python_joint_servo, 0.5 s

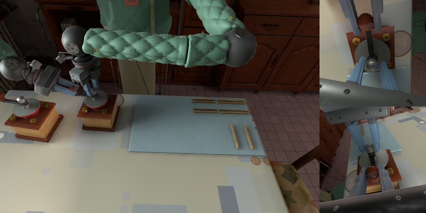R joints 13 105 -46 136 -6 26 67, 464 -346 179, 28 86 -43, 95 -32 -1, 24. L joints 84 1 -90 110 84 -91 160, 488 -273 186, 0 0 -100, -77 63 0, 32. Torso joints 652. Base. Camera 1078 -175 716, -63 19 -75, 26 97 3
right.servo_j([0.222, 1.824, -0.810, 2.373, -0.104, 0.456, 1.171])
right.gripper.move(0.024)
left.servo_j([1.474, 0.021, -1.577, 1.927, 1.469, -1.593, 2.790])
left.gripper.move(0.032)
torso.move(0.652)
base.move(0.000, 0.000, 0.000)

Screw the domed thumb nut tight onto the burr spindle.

right.servo_j([0.221, 1.825, -0.808, 2.373, -0.106, 0.455, 1.172])
right.gripper.move(0.019)
left.servo_j([1.470, 0.021, -1.575, 1.930, 1.462, -1.598, 2.892])
